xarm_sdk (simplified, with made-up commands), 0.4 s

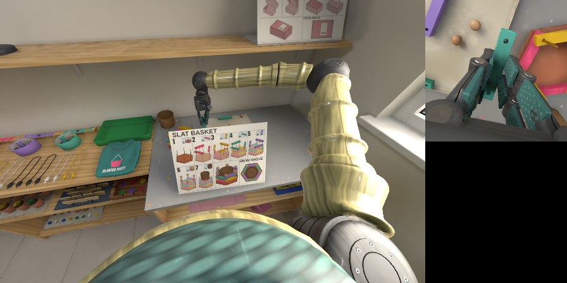R 763 -203 133, 0 1 -100, 10 100 1, 17. Base. Head -20 47. Camera 125 -29 657, 64 -23 -73, -34 -94 0
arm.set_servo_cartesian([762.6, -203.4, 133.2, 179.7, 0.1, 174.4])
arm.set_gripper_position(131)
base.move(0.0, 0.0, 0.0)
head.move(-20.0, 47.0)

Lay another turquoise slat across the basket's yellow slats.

arm.set_servo_cartesian([759.0, -137.0, 151.3, 180.1, -0.2, 171.0])
arm.set_gripper_position(2)
